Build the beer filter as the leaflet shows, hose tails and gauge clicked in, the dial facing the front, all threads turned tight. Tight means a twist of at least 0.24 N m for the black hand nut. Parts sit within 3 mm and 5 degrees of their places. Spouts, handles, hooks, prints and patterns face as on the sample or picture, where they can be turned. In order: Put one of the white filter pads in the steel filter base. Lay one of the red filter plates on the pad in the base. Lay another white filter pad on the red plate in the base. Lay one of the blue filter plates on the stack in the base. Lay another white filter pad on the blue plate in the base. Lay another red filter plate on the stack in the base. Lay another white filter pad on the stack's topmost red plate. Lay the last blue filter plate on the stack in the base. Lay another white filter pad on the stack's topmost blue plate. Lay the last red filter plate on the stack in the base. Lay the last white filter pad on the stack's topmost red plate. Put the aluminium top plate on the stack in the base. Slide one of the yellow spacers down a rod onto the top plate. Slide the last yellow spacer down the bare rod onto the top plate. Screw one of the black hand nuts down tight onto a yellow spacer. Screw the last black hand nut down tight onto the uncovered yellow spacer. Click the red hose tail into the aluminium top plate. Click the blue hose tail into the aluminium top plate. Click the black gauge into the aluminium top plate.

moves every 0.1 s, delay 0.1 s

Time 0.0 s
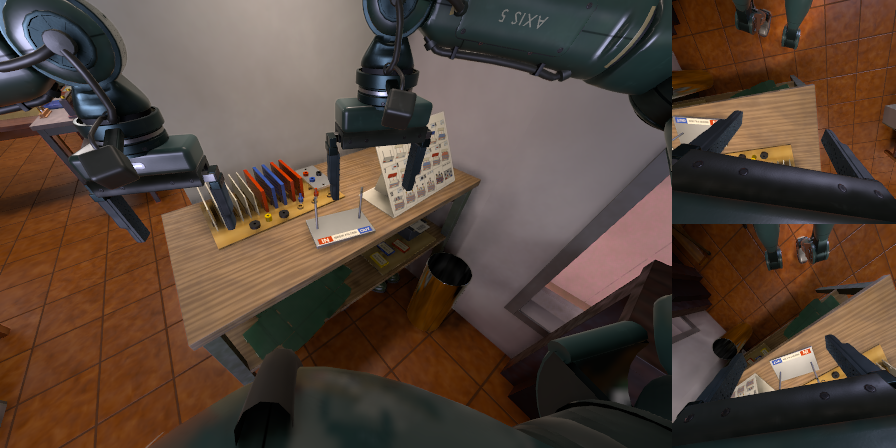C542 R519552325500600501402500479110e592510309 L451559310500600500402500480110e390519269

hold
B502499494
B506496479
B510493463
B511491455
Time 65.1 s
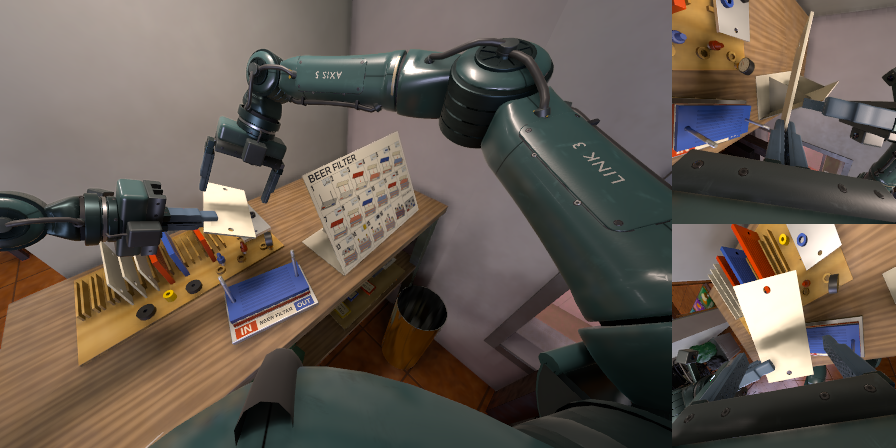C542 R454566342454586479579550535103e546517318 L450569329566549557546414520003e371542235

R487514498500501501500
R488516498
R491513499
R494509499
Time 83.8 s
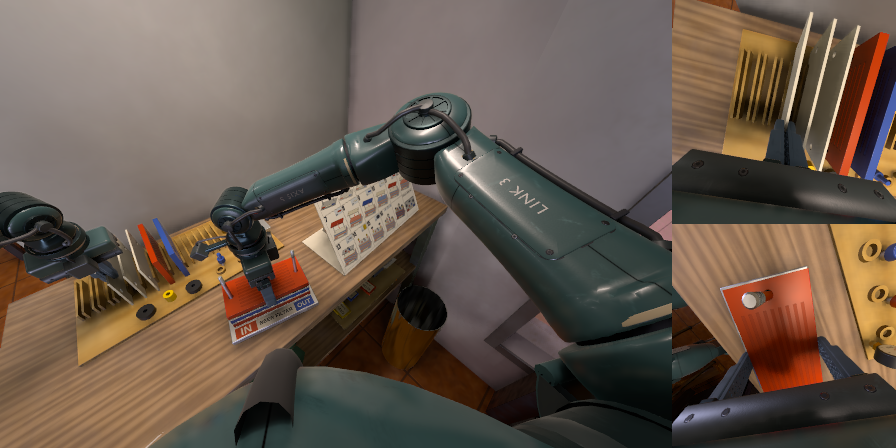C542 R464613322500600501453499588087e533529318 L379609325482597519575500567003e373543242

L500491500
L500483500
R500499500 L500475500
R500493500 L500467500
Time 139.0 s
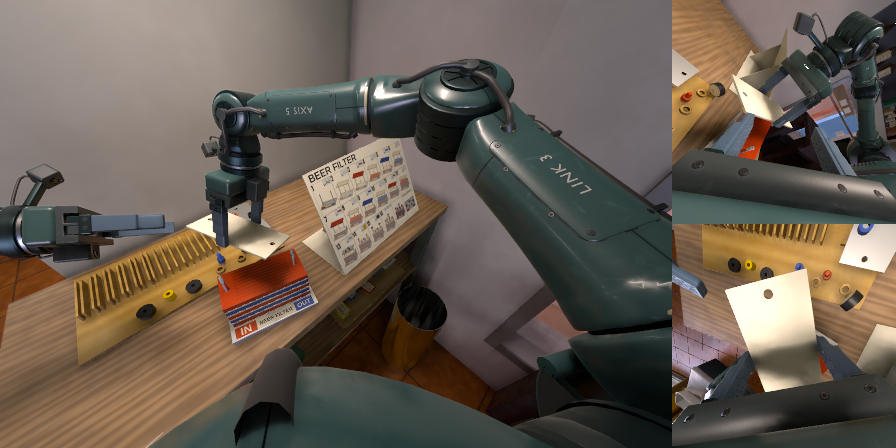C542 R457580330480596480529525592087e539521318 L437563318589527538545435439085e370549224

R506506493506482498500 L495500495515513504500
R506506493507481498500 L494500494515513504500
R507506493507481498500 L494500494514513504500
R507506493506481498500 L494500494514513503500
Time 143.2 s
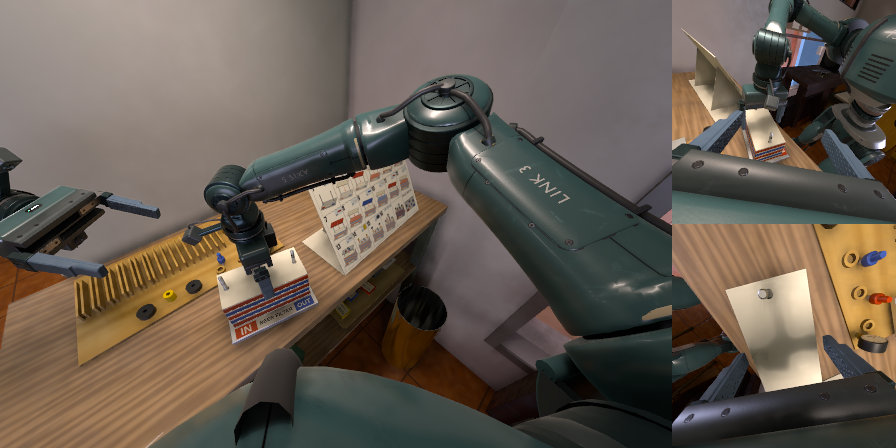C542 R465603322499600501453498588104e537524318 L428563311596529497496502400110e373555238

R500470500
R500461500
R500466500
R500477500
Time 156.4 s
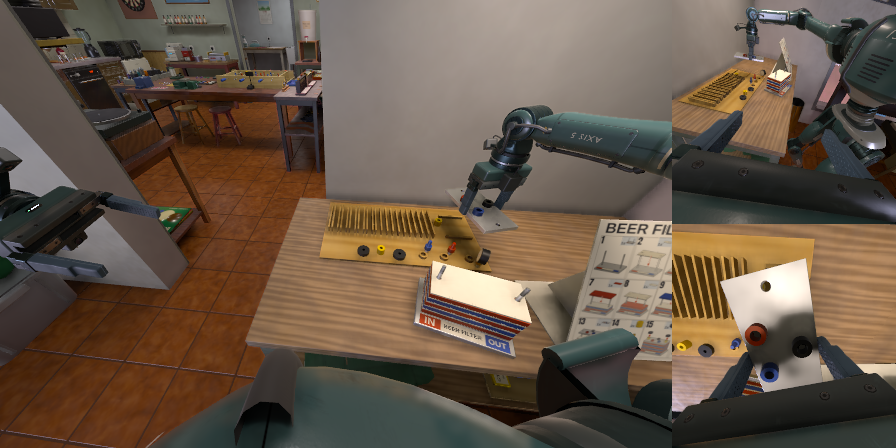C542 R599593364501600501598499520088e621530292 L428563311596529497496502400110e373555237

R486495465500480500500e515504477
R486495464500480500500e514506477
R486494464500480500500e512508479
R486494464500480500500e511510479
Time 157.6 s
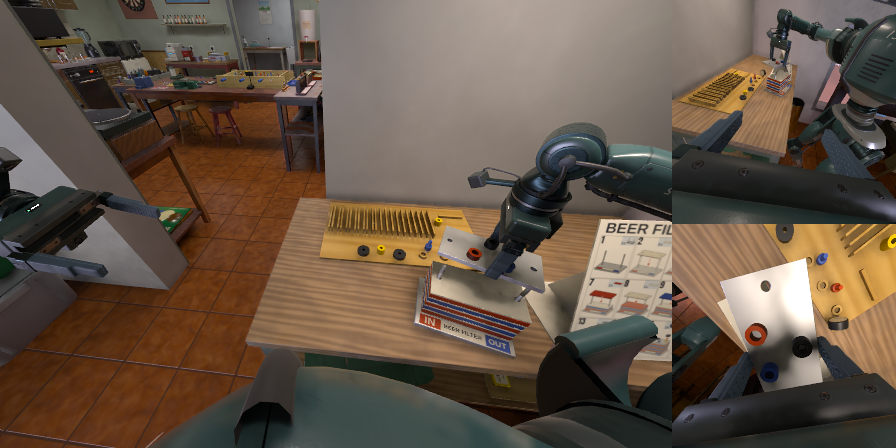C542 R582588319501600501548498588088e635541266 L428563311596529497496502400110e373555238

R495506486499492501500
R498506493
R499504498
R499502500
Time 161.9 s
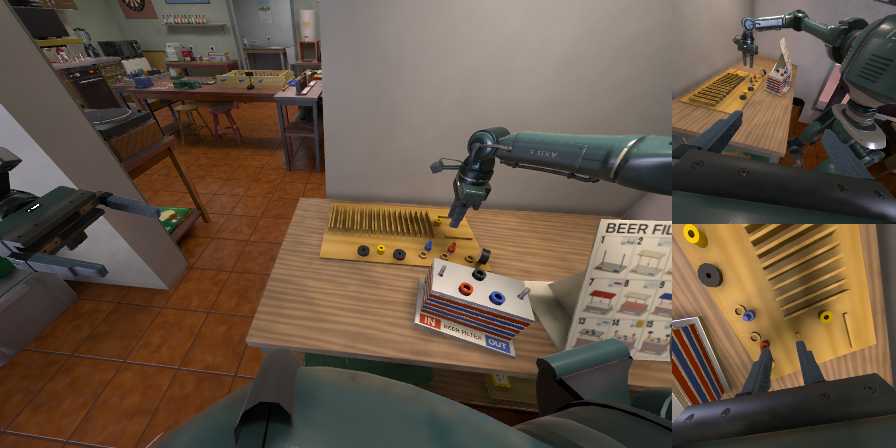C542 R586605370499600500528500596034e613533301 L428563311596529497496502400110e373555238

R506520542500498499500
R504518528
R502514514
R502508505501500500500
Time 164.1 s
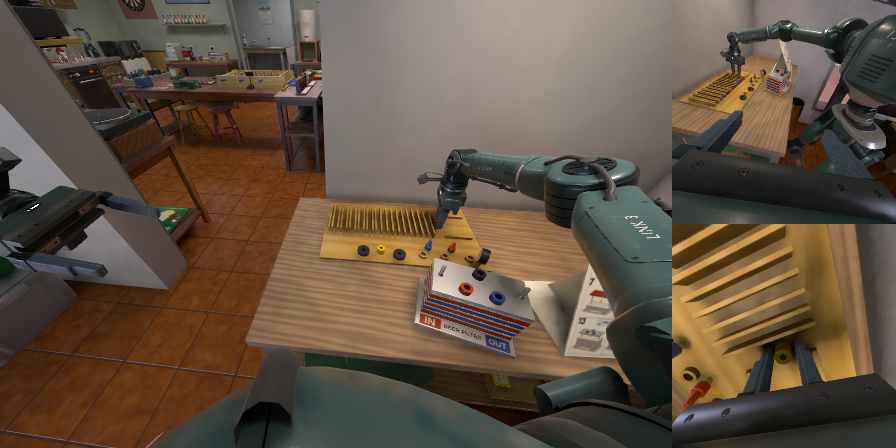C542 R588624387500600500525500597026e594547315 L428563311596529497496502400110e373555238

hold
R500498500
R500492500
R500484500500500500493
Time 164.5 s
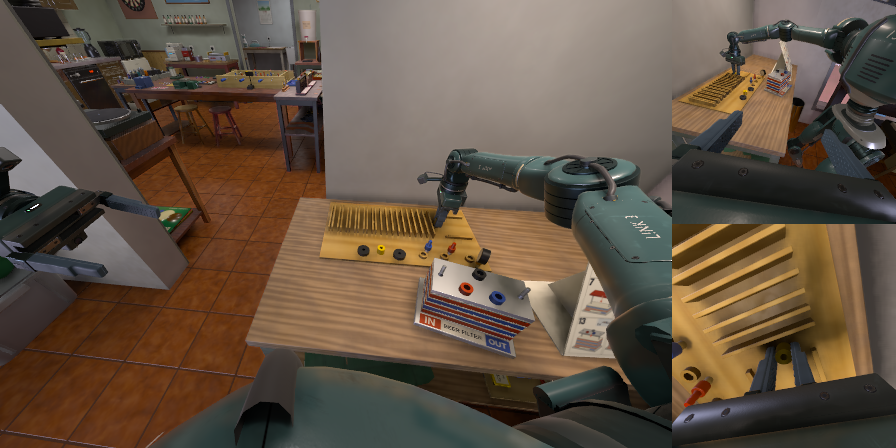C542 R588624387500600500525500597020e594547315 L428563311596529497496502400110e373555238

R500469500500500500504
R500457499
R499451497500501500500
R498455494500504500500
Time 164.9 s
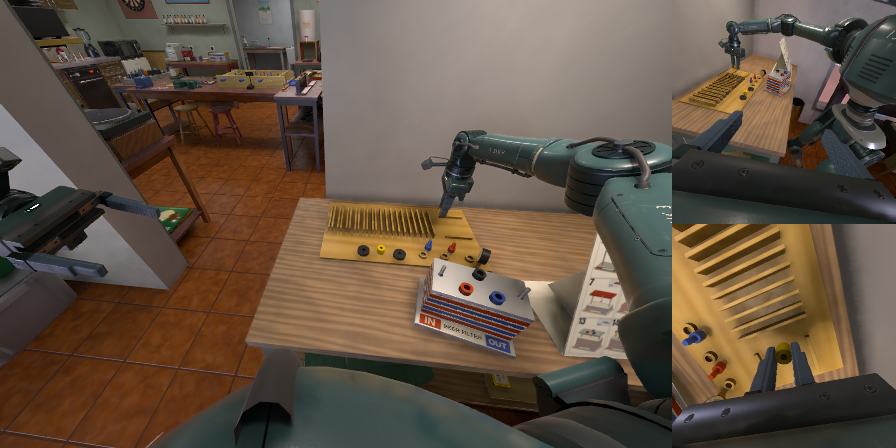C542 R588610387500600500525500597020e597540314 L428563311596529497496502400110e373555238

R495466487500509500500e515477489
R492478480499513500500
R489487474499517500500
R488491472500519500500
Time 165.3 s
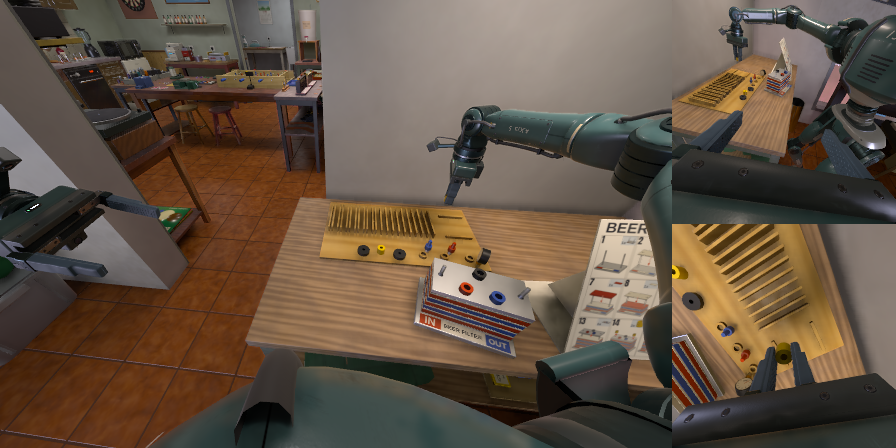C542 R586596381500600500539500592020e603531309 L428563311596529497496502400110e373555238

R488492471500520500500
R488492471500520501500
R488492471499519501500
R488493471499519500500
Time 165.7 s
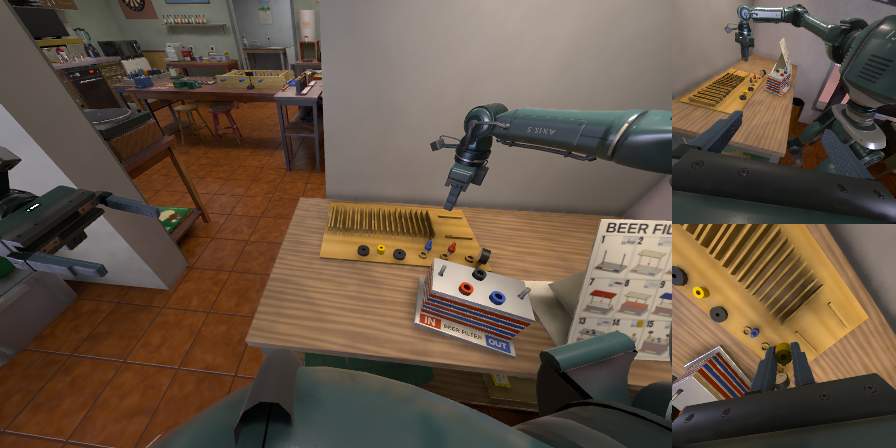C542 R581593369500600501563499578020e612527302 L428563311596529497496502400110e373555238

R488493471499520500500
R487492471500520500500
R488492471500520500500
R488492472499519500500
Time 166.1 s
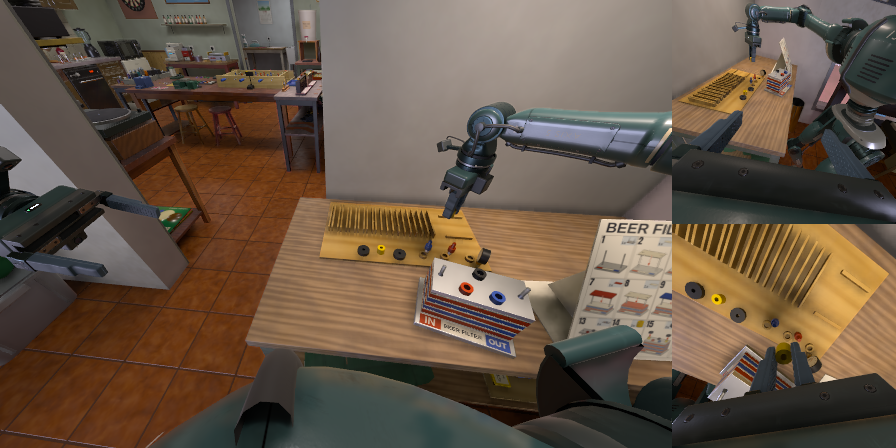C542 R576590357500600501582499557020e618526295 L428563311596529497496502400110e373555238

R488492471499520500500e509497488
R488492471500520500500e508496488
R488493471500519500500
R488493471499519500500
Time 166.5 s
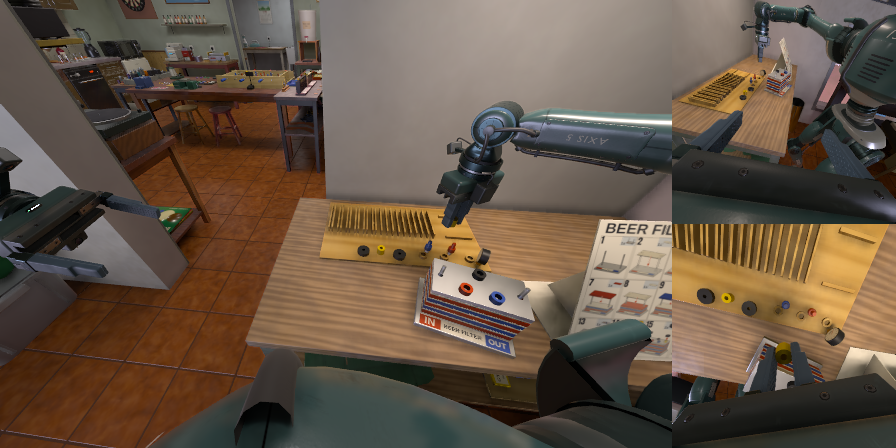C542 R571587345500600501595499532020e622526290 L428563311596529497496502400110e373555238

R488492471499520500500
R488492472500520500500
R488492471500520500500
R488492472500519500500
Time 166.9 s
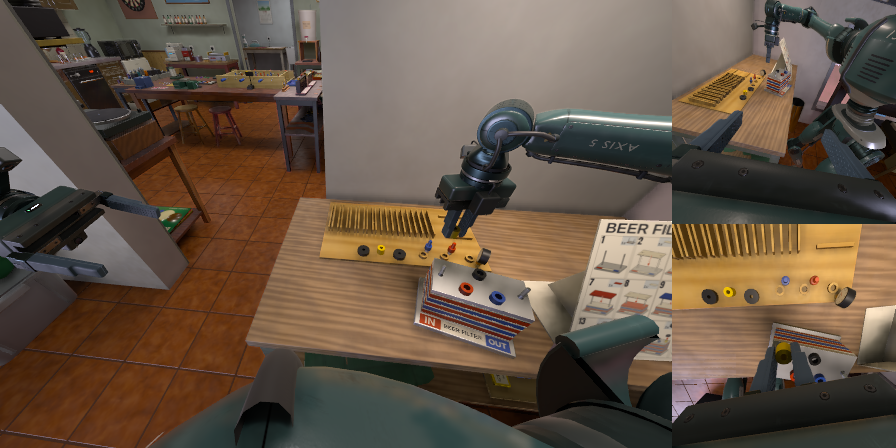C542 R566583333500600501600500504020e624526286 L428563311596529497496502400110e373555238

R489494473500518500500
R490496476499516500500
R493501482499513501500
R495505490500508501500
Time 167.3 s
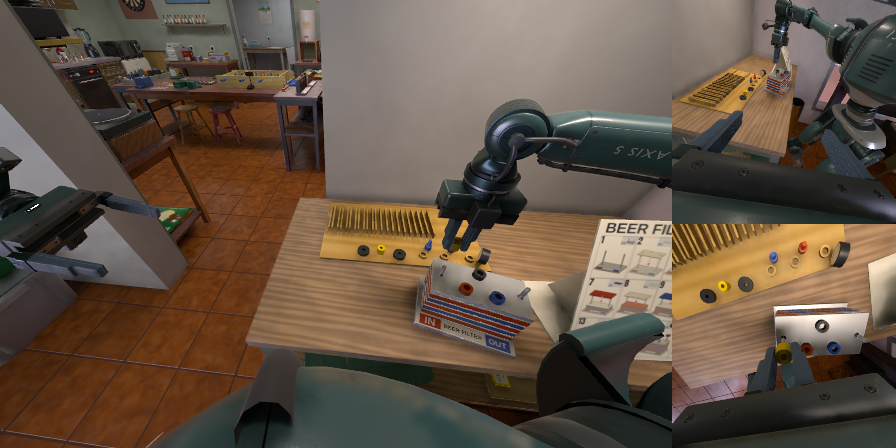C542 R561581322500600501598500480020e626526283 L428563311596529497496502400110e373555238

R498507496
R499505499
R500503500
hold
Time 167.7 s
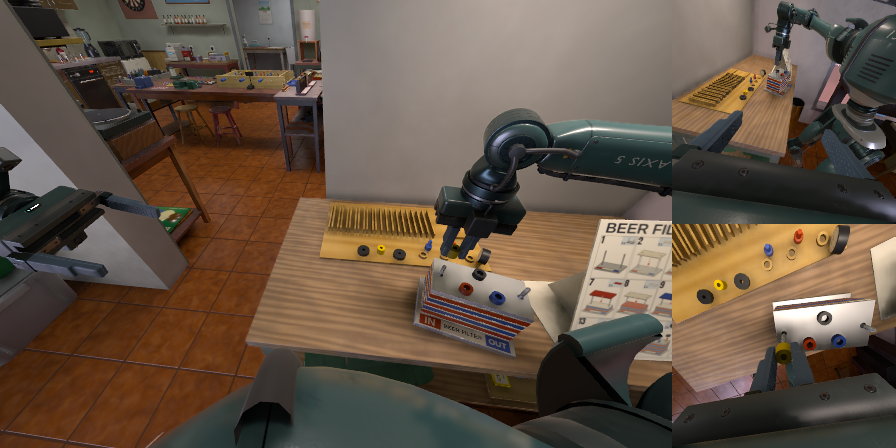C542 R560584320500600501597501475020e626527283 L428563311596529497496502400110e373555238

hold
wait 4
R500504500
R500508500
R500513499499500500500
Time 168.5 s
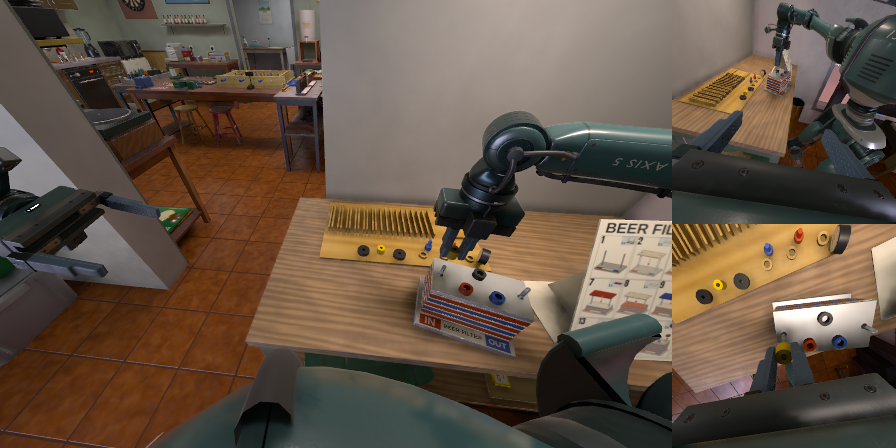C542 R560585320500600501597501475020e626527283 L428563311596529497496502400110e373555238

R499516499
R499516500
R499514500
R500512500
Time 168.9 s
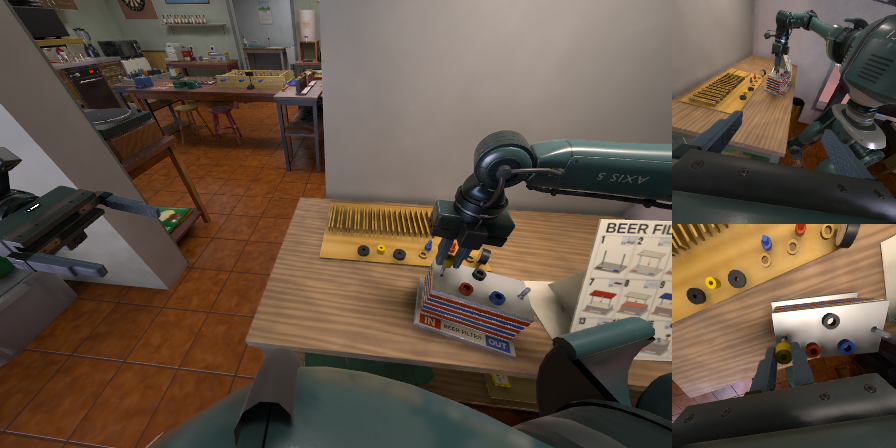C542 R560591320500600500597500475020e626529284 L428563311596529497496502400110e373555238

R500511499
R500512500
R500512500
R500510500
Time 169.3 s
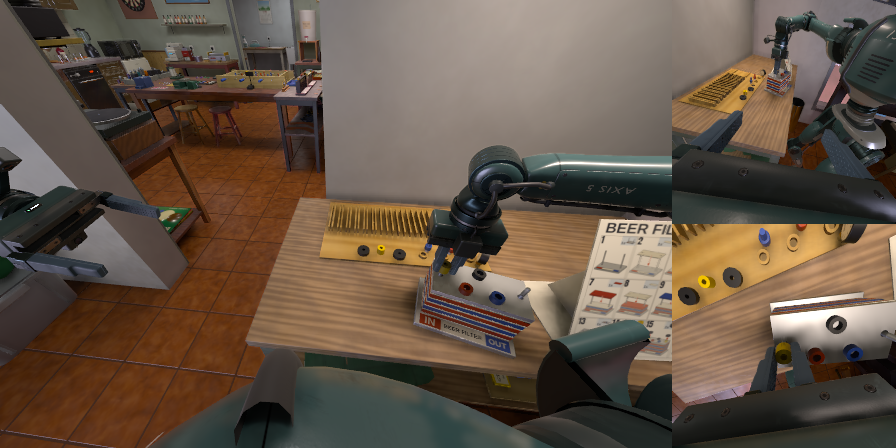C542 R560596320500600500597500475020e626530285 L428563311596529497496502400110e373555238

R500508500
R500506500
R500504500
hold
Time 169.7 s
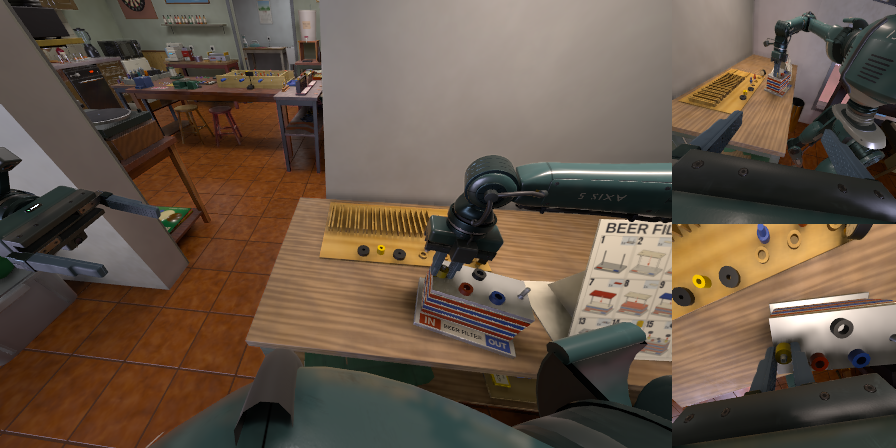C542 R560599320500600500597500475020e626531285 L428563311596529497496502400110e373555238

hold
hold
R500500500499500499514
hold
R500500500500500500500
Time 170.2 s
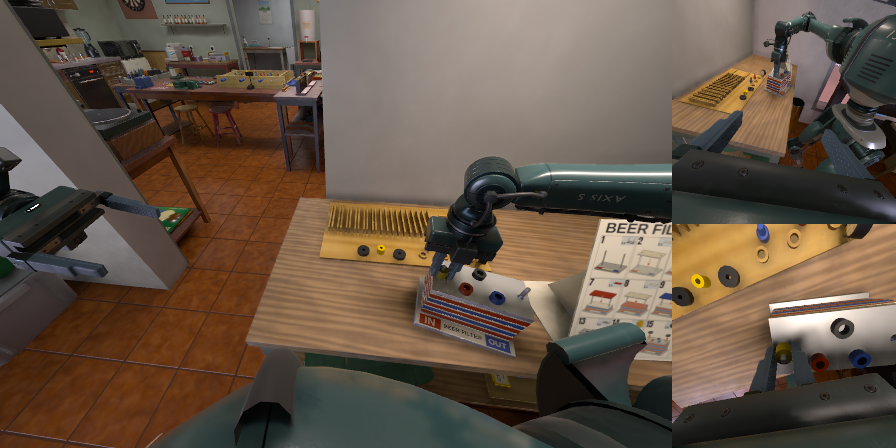C542 R560599320500600500597500475025e626531286 L428563311596529497496502400110e373555238

hold
R500497500
R500491500
R500482500
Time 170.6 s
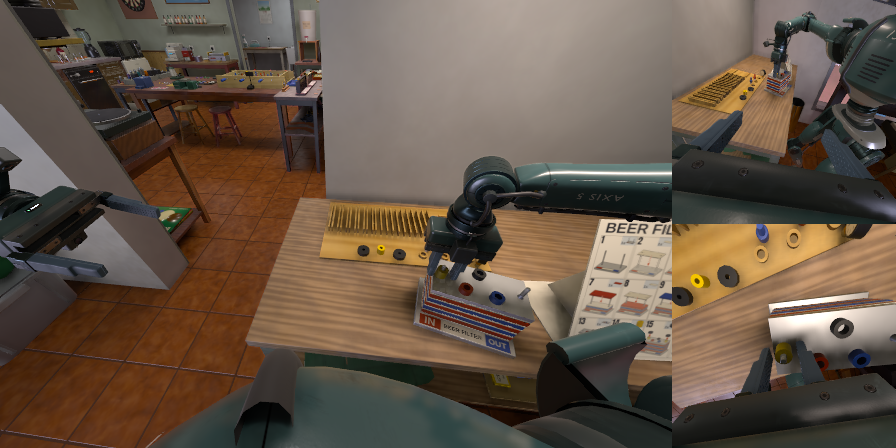C542 R560599320500600500597500475034e626531285 L428563311596529497496502400110e373555238

R500472500
R500471500
R500477500
R500486500
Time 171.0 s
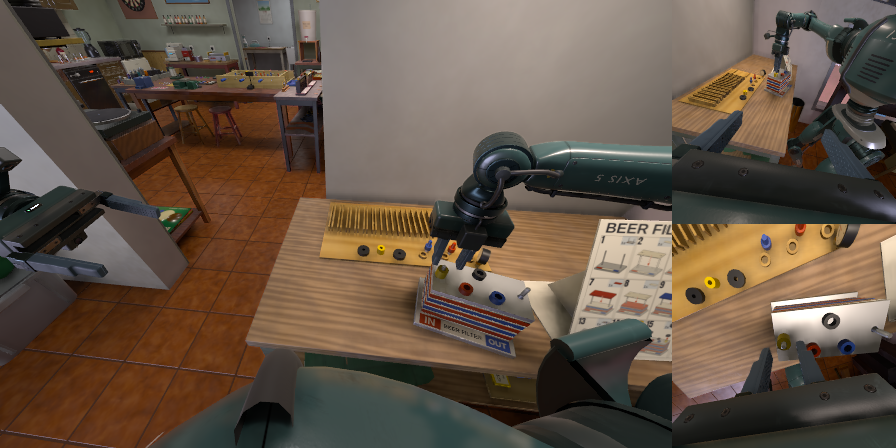C542 R560589320500600500597500475034e626529284 L428563311596529497496502400110e373555238

hold
hold
hold
hold
B500500498
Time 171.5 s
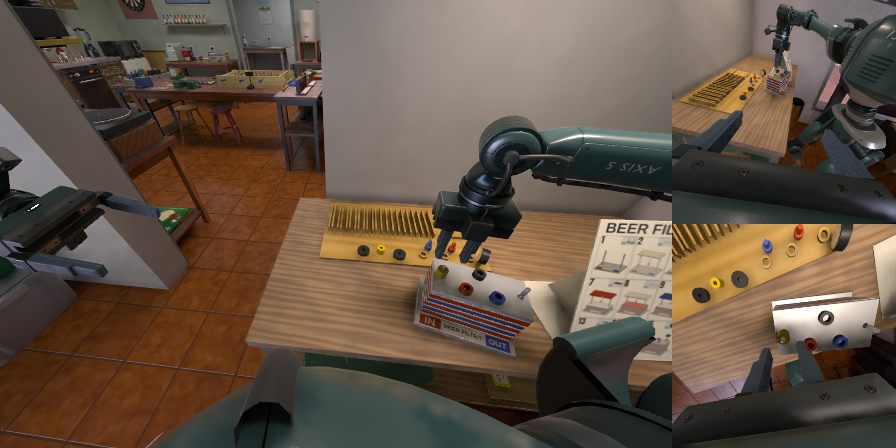C542 R560586320500600500597500475034e626529284 L428563311596529497496502400110e373555238

B500501497
B501502495
B501503494
B501503492
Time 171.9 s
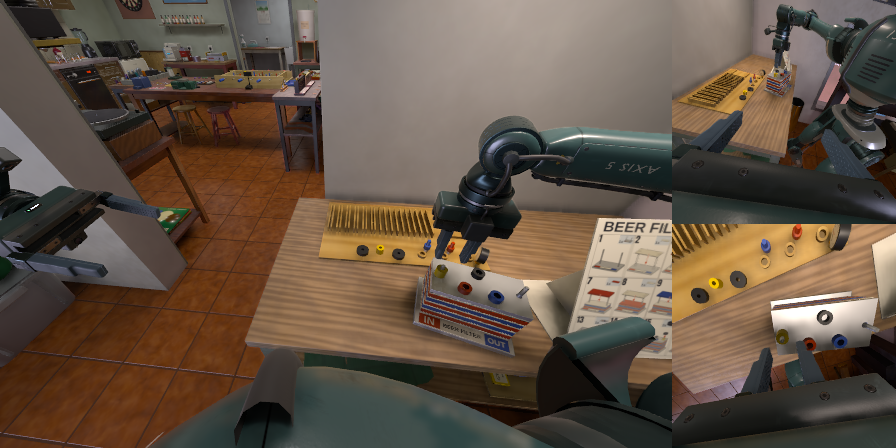C542 R560586320500600500597500475034e626529284 L428563311596529497496502400110e373555238

B501504491
B502504489
B502505488
B502505487
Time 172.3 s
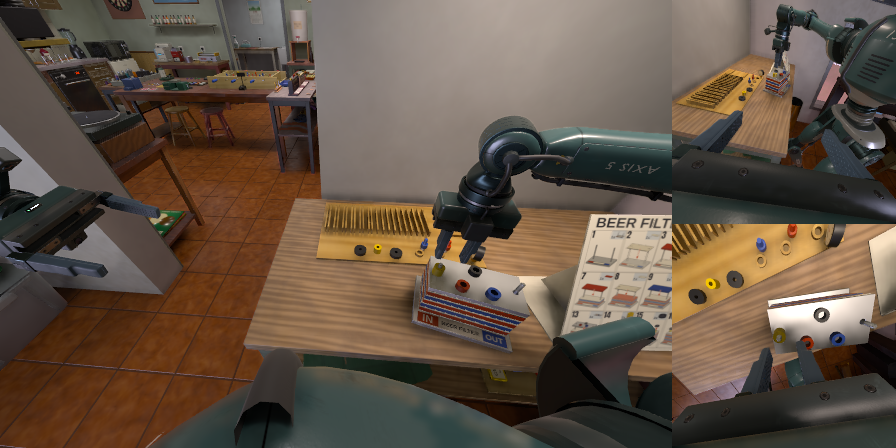C542 R560586320500600500597500475034e626529284 L428563311596529497496502400110e373555238

B502506486
B502506485
B502507484
B502507483
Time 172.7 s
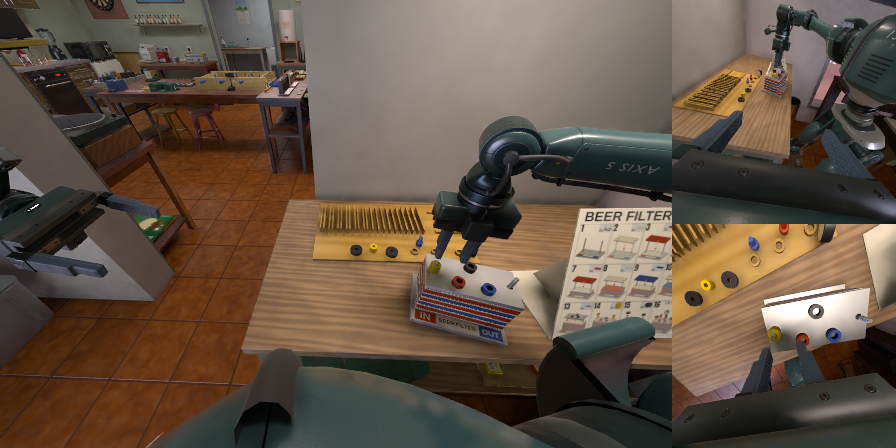C542 R560586320500600500597500475034e626529284 L428563311596529497496502400110e373555238

B502507482
B503507482
B503508482
B503508482
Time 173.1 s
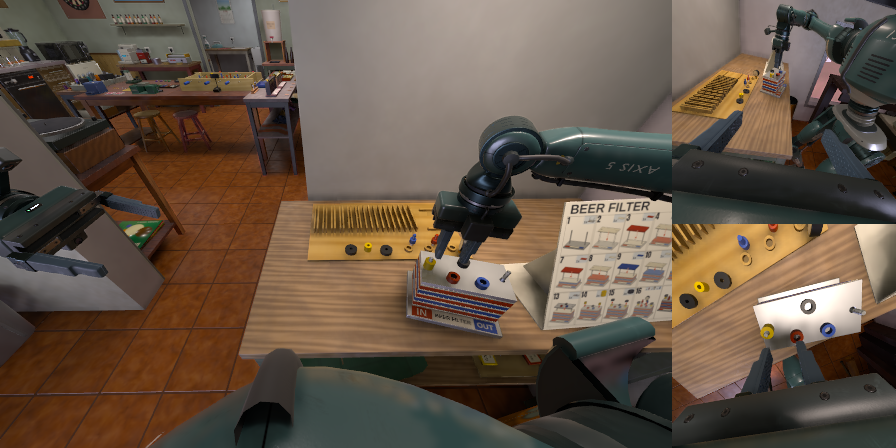C542 R560586320500600500597500475034e626529284 L428563311596529497496502400110e373555238

B502508481
B502507482
B503507482
B503507483
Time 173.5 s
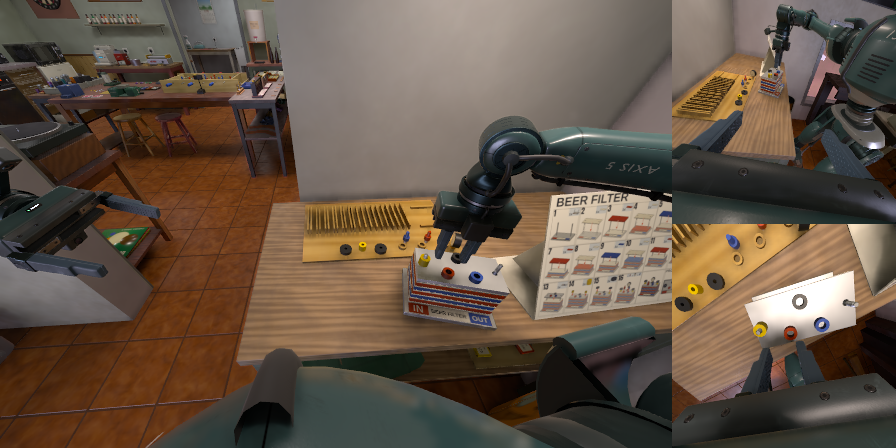C542 R560586320500600500597500475034e626529284 L428563311596529497496502400110e373555238

B502507483
B502507483
B502506484
B502506486
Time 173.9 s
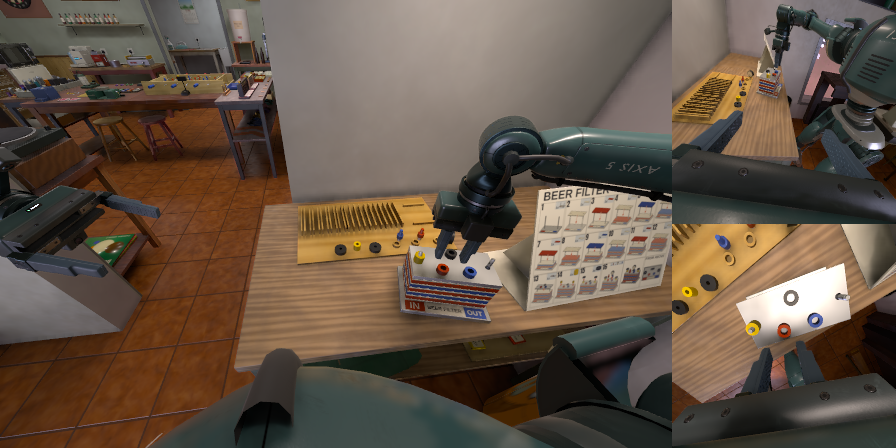C542 R560586320500600500597500475034e626529284 L428563311596529497496502400110e373555238

B502505487
B502505488
B502504489
B501504491
